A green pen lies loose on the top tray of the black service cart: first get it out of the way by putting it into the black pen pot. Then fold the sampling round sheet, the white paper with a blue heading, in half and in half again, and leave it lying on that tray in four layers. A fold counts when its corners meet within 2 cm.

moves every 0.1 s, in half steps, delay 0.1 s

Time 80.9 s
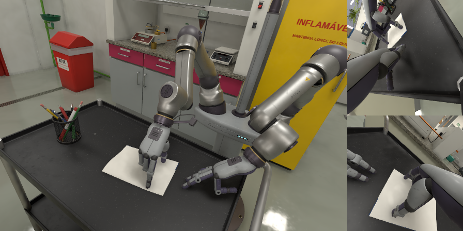C531 R497620359501600501454501411061t519495637i528611638m505536599r489531588 L550625344502596474599495490035t561386582i534340603m506329610r490475588

R498504493500512500500
R500504497
hold
hold
hold
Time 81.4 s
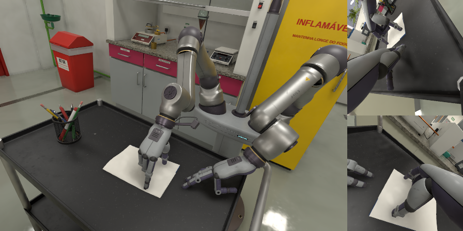C531 R497620359501600500450501414061t519495637i528611638m505536599r489531588 L550625344502596474599495490035t561386582i534340603m505329610r490475588

R500506500499500501500
hold
hold
hold
hold
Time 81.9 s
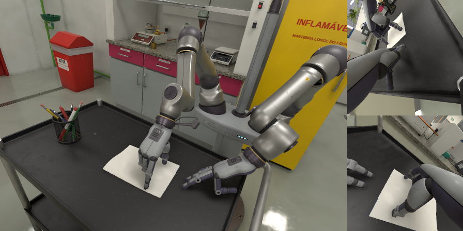C531 R497620359501600500450500413061t519496637i528611638m505536599r489531588 L550625344502596474599495490035t561386582i534340603m506329610r490475588

R499508499
hold
hold
hold
Ri499496501
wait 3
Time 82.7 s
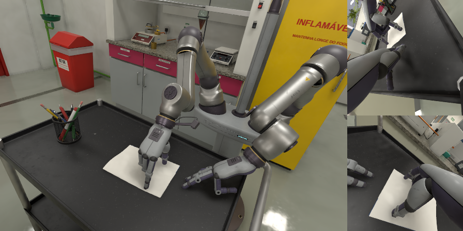C531 R497620359501600500450500413061t519495637i528610638m506536599r489531588 L550625344502596474599495490035t561386582i534340603m506329610r490475588

Ri500497500
hold
Ri499496500
Ri499494501
Ri499493501
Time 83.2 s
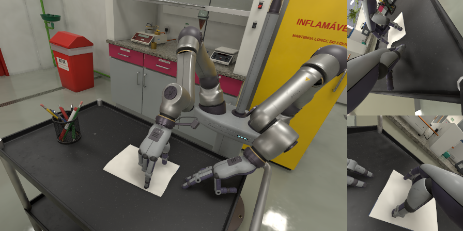C531 R497620359501600500450500414060t519495637i528607638m505536599r489531588 L550625344502596474599495490035t561386582i534340603m505329610r490475588

Ri499493501
R500508500
Ri499494500
hold
Ri499495500 L496500502
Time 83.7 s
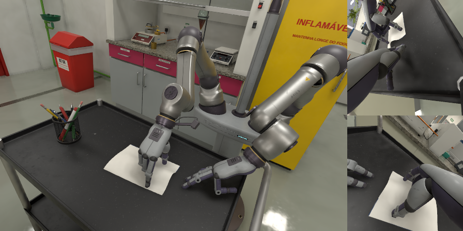C531 R497620358500600499450500413057t518495637i527601639m506536599r489531588 L550625344502596474599495490035t561386582i534340603m506329610r490475588

Ri499494500 L490496504
L485496507500500500500
Ri499494499 L482498507
L480500509
L480500509501498501500
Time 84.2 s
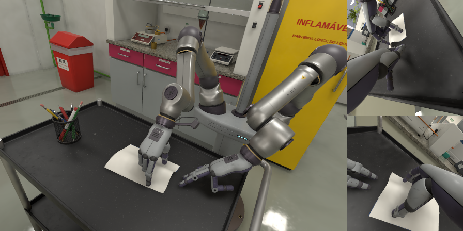C531 R497620359500600500450500414054t518495637i526594638m505536599r489531588 L546624346502597474599495490034t561386582i534340604m506330610r490475588

L487500507
L496500502
hold
hold
L489504503500500503500
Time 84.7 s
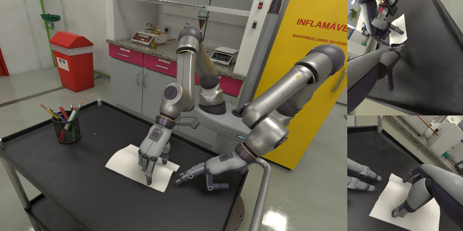C531 R497620359501600500450500414053t518495637i526594638m506536599r489531588 L544624347502597475599496490034t561386582i534340604m505330610r490475588

L478508506503500506500
L472506509
L472502512500500503500
L472500515
L473500513
